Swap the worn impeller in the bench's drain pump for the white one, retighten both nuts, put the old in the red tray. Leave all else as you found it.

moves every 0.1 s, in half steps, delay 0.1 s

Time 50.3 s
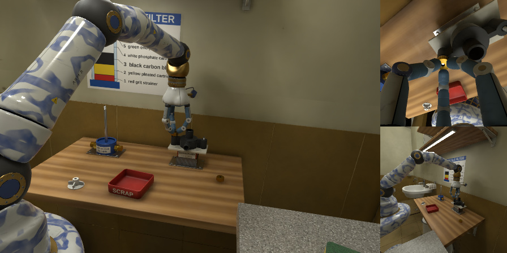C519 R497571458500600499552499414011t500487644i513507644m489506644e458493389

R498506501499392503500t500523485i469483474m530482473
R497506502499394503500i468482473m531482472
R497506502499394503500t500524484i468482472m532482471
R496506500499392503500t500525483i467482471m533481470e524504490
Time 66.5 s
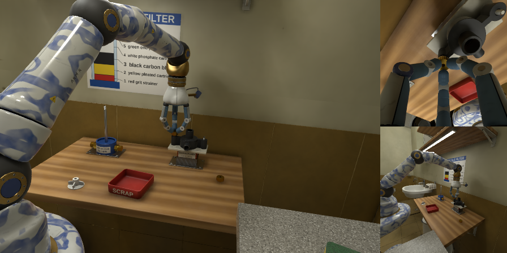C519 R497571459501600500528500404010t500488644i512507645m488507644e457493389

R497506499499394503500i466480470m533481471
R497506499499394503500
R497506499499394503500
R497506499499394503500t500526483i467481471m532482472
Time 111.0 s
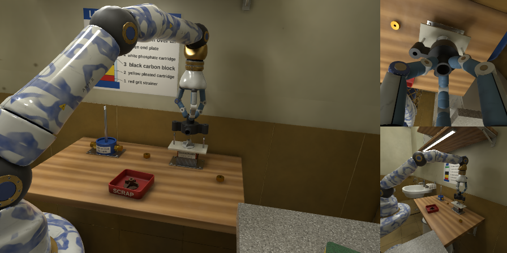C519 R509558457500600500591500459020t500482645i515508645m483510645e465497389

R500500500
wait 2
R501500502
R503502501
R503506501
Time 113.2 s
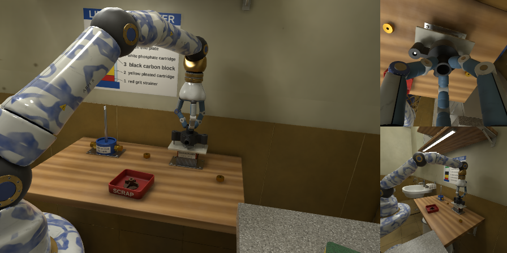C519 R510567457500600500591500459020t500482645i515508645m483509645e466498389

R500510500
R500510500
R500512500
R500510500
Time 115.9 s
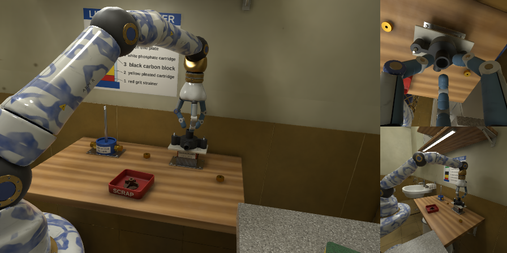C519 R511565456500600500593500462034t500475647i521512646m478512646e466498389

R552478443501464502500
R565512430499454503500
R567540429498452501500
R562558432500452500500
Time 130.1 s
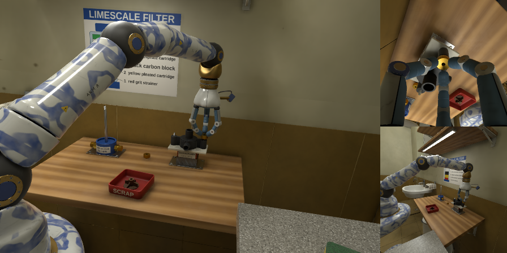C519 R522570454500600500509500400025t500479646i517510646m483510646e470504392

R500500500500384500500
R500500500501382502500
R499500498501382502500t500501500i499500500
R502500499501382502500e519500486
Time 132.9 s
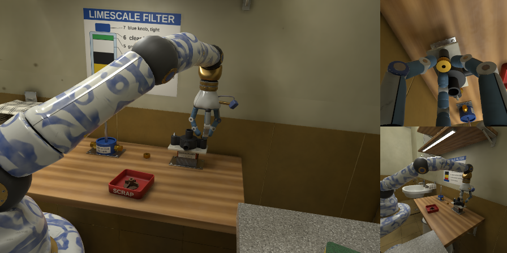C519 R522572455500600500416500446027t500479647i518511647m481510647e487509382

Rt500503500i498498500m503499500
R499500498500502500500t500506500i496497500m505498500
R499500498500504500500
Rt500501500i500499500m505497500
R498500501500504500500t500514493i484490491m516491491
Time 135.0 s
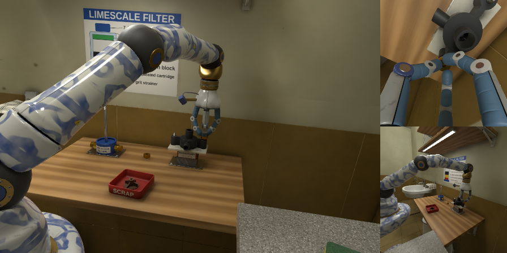C519 R522571454500600500520500598012t500489644i516498644m491512645e479505386

R498506501500536500500t500521487i467492477m526478476
R498506501500536500500
R498506501500540500500t500520487i468493478m525478477
R498506501500566500500
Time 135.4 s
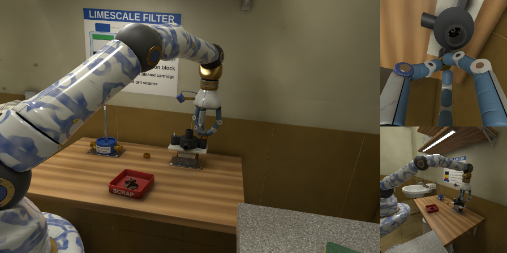C519 R522571454500600501543499590012t500489644i516498644m491513645e478504386

R498506501499592498500
R498506501499606498500
R498506501500608500500t500519488i468493479m524478478e492502507
R498506501500608500500
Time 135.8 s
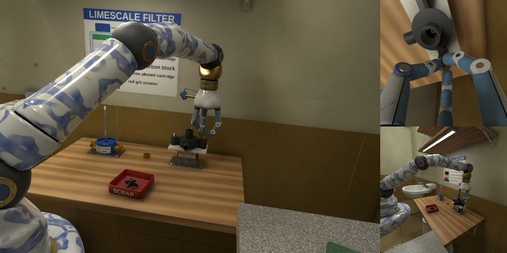C519 R522571454500600500594500533012t500489644i516498644m491513645e476504388

R498506501500608500500
R498506501499610498500
R500506500499608498500
R500506500500608500500
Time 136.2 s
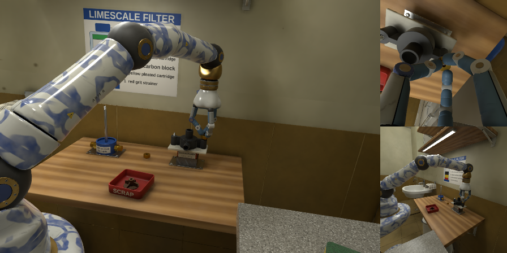C519 R522571454500600500589500455012t500489644i516498644m491512645e473504390

R500506500500610500500
R500506500499610498500
R500506500499608498500e491500508
R500506500499608498500i469494479m524479478
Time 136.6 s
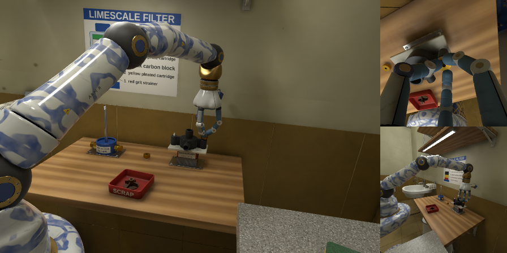C519 R522571455500600501528501404012t500489644i516498644m491512645e470504392

R500506500499606498500
R499506498500590500500
R499506498500570500500
R499506498497540499500
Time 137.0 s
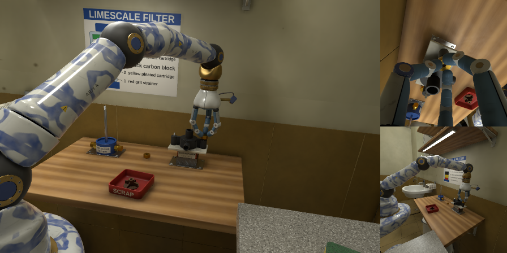C519 R522571455500600501462501407012t500489644i516498644m491512645e468504393

hold
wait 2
R499502498t500517490i473491482m523482481
R499500498498496501500t500506496i484497491m512489491
R499498498500480500500t500494502i498505500m497498500
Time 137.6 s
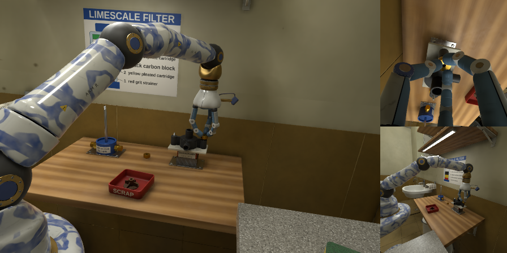C519 R522571455500600500457500410012t500489644i516497644m491513645e468504394

R499496498500456500500t500490503i505509502m492501502
R500496500500424500500t500489503i506511503m490501502
R500498500498398501500t500490503i504513503m491500502
R500500500499386503500t500497501i500507501m496499501
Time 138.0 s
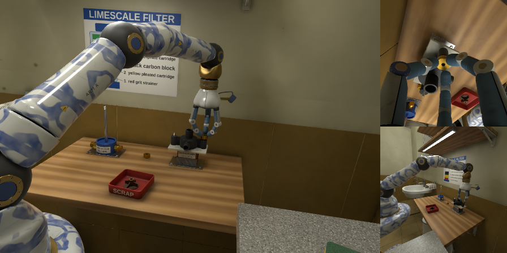C519 R522571454500600500498500400025t500479646i520506646m484512646e469504393

R500500500499382503500m499499500
R500500500501382502500t500502500i499500500
R500500500501382502500e517496485
R500500500501382502500
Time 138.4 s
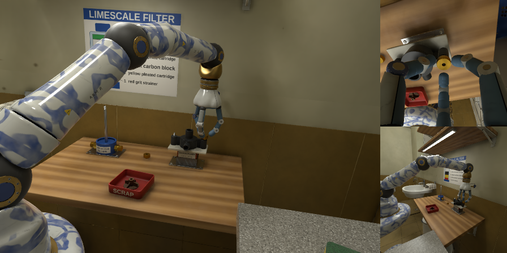C519 R522571454500600500576500435028t500478647i519511647m481511647e472504390

R500500500501382502500i500499500
R500500500500384500500
R500498500500384500500
R500500500499382503500t500500499
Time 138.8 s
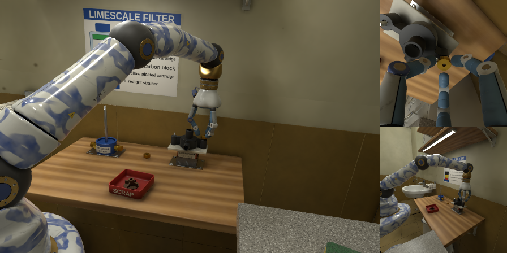C519 R522571454500600500600500506027t500479647i519511647m482511647e474503389

R500500500499382503500
R500500500499384503500
R499500498500384500500e519504486
R500500500500382500500
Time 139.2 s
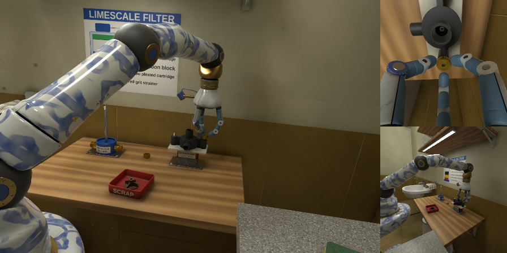C519 R522570454500600500560500580027t500479646i519511647m482511647e477504387

R500498500501382502500
R498500501499382503500
R500500500498382501500
R500500500500384500500
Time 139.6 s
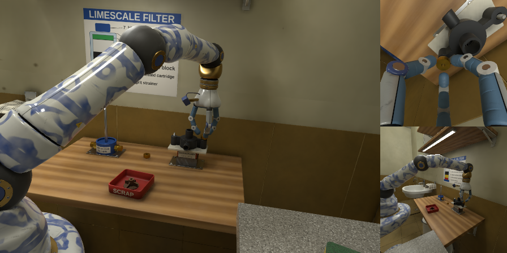C519 R522570454500600500475500597027t500479646i519511647m482511647e481505385

R498500501501384502500
R500500500499382503500
R500500500498382501500
R500500500500382500500
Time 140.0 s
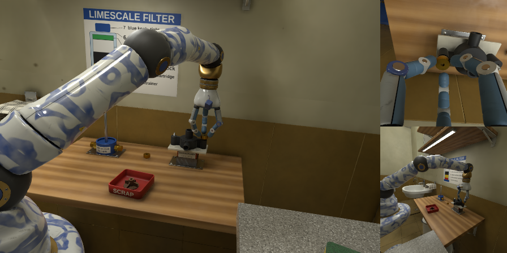C519 R522570455500600500410500543027t500479646i518510647m482511647e483507383

R499500498501386502500
R500506500501402502500
R500510500500426500500
R498506501500458500500
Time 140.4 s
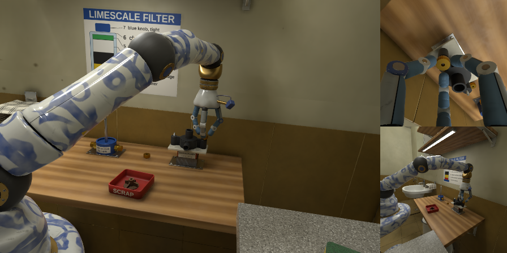C519 R522571454500600500407500463027t500479646i518510647m482511647e486508382

R500502500
R500500500500498500500
hold
Rt500502500i497499500m503500500
R499500498500502500500t500504500i495498500m505499500
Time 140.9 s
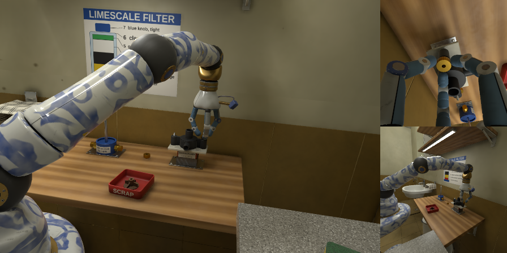C519 R522572455500600500416500446026t500479646i518510647m481510647e486509382

Rm505498500e507504496
R500500500500502500500t500499500i500500499m505498500
R500500500500504500500t500507497i490495495m508496496
Rt500520490i475486484m523487484
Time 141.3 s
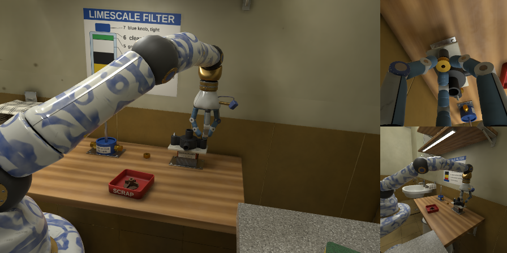C519 R522572454500600500414500448021t500480646i517509647m485508647e487509381

R500500500500506500500t500526485i468482476m529483476
R500498500500520500500m528483478
R500498500500538500500i470483478
R500498500500568500500
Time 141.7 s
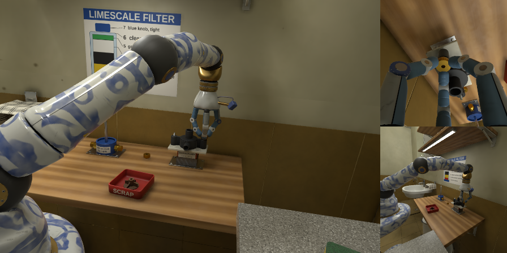C519 R522572455500600500408500462018t500482646i515508646m487508646e486509382

R500498500502594499500
R499498498501606497500t500525485i468482475m529482476
R499498498499608498500t500528482i465480471m532480472
R499498498500610500500t500531479i463478466m536479467
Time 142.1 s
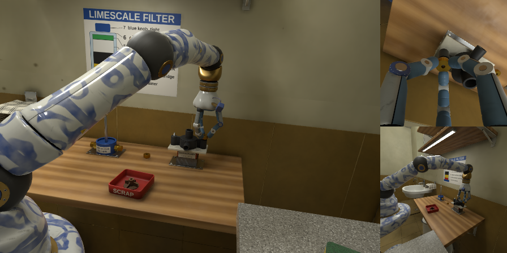C519 R522572455500600500406500535017t500482646i514509646m486507646e484507383

R499498498500608500500t500533478i462477464m537479465
R499500498499608498500t500532478
R501506497497608499500t500527481i465480466
R501506497500608500500
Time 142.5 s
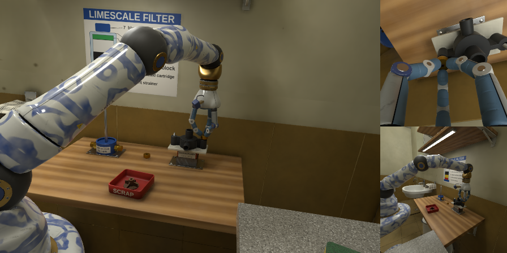C519 R522571455500600501461500592011t500487643i511507644m488505645e480505385

R501506497500608500500e493498504
R498506497497608499500
R498506497497610499500
R498506497497610499500
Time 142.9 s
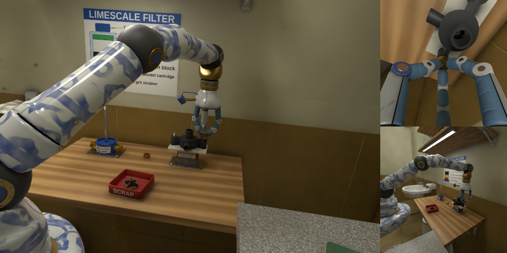C519 R522571455500600501541499591011t500487643i511507644m488506645e478505386

R498506497498608501500
R498506497498608501500
R496506498497608499500
R496506498497608499500
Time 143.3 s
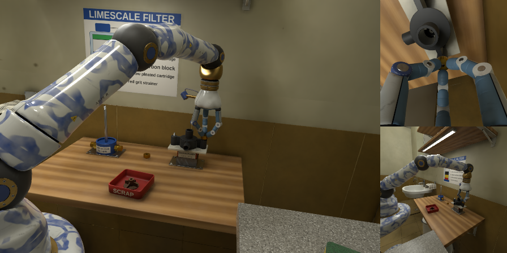C519 R523571455500600500594500533011t500487643i512507644m488506645e475504388

R496506498500608500500e493496504
R496506498500608500500
R496506500498608501500
R496506500498608501500
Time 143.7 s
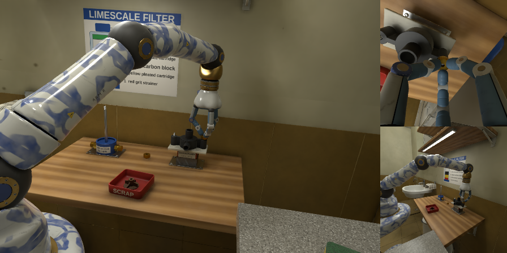C519 R523571454500600501589500454011t500487643i512507644m488506645e473504390

R496506500499608498500
R496506500499608498500
R497506502500608500500
R498506501500608500500
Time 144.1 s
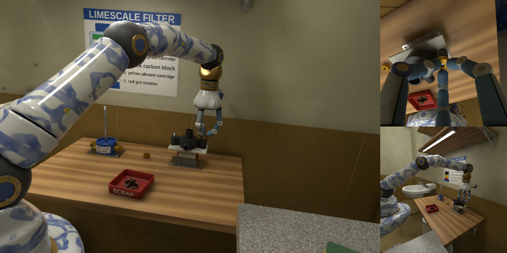C519 R522571454500600500538500407011t500487643i512507645m488506645e471503391

R498506501500606500500
R499506503500590500500
R499506503499568498500
R499506503497540499500
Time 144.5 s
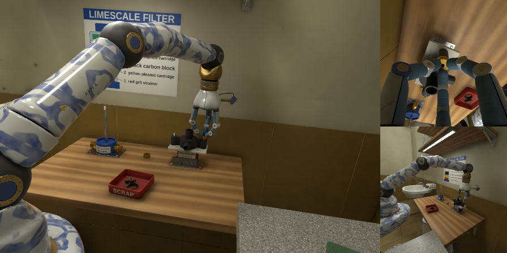C519 R522571454500600500463501407011t500487643i512507645m488506645e467504394

hold
hold
hold
R499504503500498500500t500524484i467481470m533482470
R499500503500494500500t500512493i480488486m520490486
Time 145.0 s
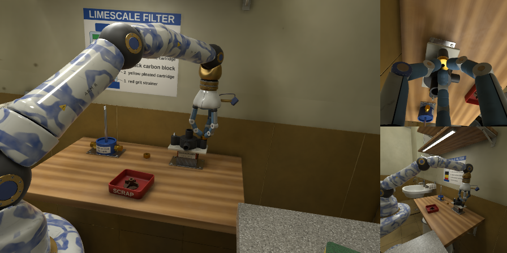C519 R522571454500600500456500410011t500487643i512507645m488506645e467504394

R499498503500478500500t500497501i499499499m501501499
R501496502500458500500t500491503i507504502m494505502
R501496502501426502500t500490504i508504502m492506502e514498489
R500498500501398502500t500493503i509504502
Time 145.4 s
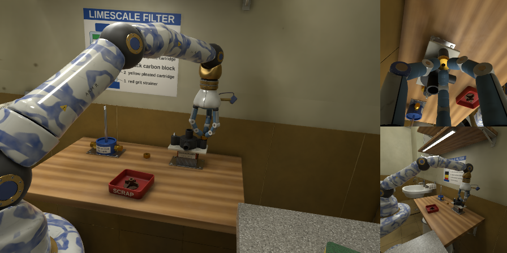C519 R522571455500600500487500401021t500480646i516509646m484509646e469504393

R500500500501386502500i504502501m497502501
R497502499500384500500i501500500
R500502500500386500500i499500500
R500498500499386503500
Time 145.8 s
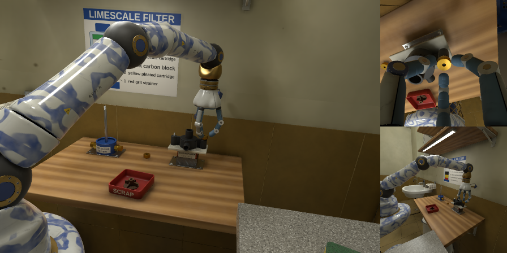C519 R522571454500600500558500418028t500478647i520511647m481511647e471503392

R500498500499386503500
R500500500501386502500
R500500500501384502500
R500500500500384500500e518502487
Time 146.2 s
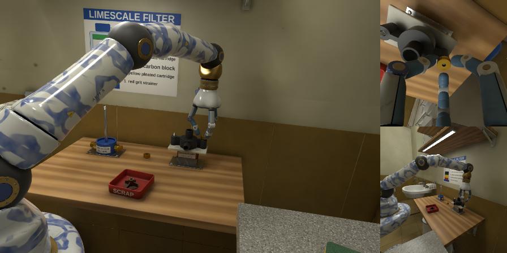C519 R522571455500600500600500501028t500478647i519511647m481511647e474504389

R500500500500386500500
R499500498499386503500
R499500498499384503500
R500500500501386502500
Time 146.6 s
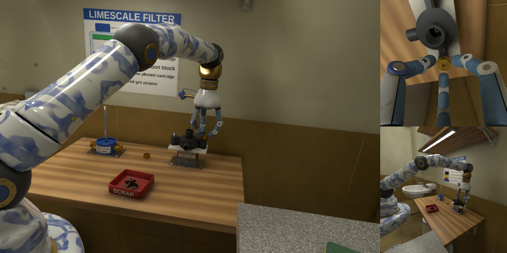C519 R522571454500600500564500577028t500478647i519511647m481511647e477504387

R500500500500386500500
R500500500498386501500
R500500500499386503500
R500500500501388502500
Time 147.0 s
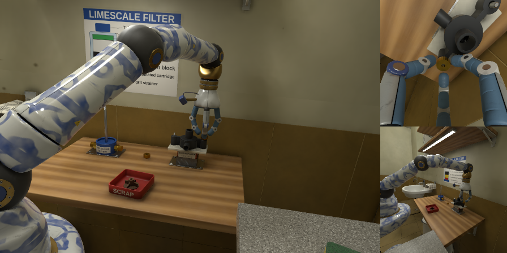C519 R522571454500600500495500600028t500478647i519511647m481511647e479505386

R498506501500404500500i500499500
R498512501500426500500
R500510500500458500500i503500501
R500506500500486500500
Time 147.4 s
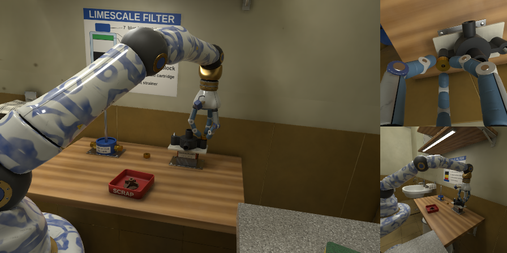C519 R522572454500600500435500576027t500478647i517510646m481511647e482506384

hold
hold
Rt500506500i496498500m504497500
R500498500500502500500i495498500
R500498500500504500500t500506500i495498500m505497500
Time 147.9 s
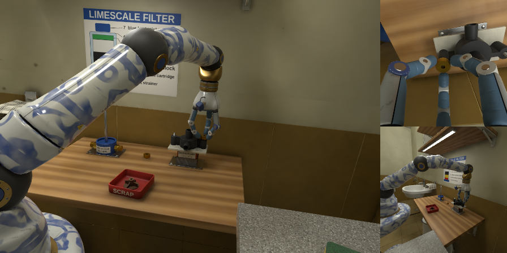C519 R522572454500600500434500575022t500481648i517509647m483510647e482506384

R498500501500504500500t500503499i499500499m502499499
Rt500515492i483490490m517490490
R500500500500504500500t500526484i471483478m529483478
R500500500500516500500t500529482i468482475m532481474
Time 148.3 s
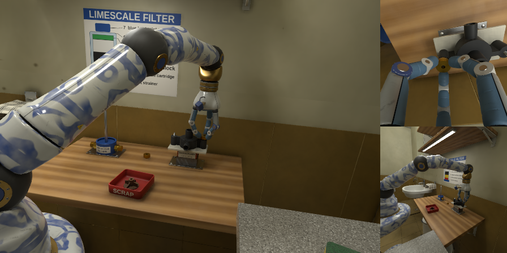C519 R522572454500600500436500577018t500483647i515508646m485509646e482506384

R498498501500532500500i468481474m532481474
R498498501499560498500t500529481i466480472m533479472e498498501
R498498501499590498500t500530480i464482470m534478470
R497498499499604498500i462486470m531476471
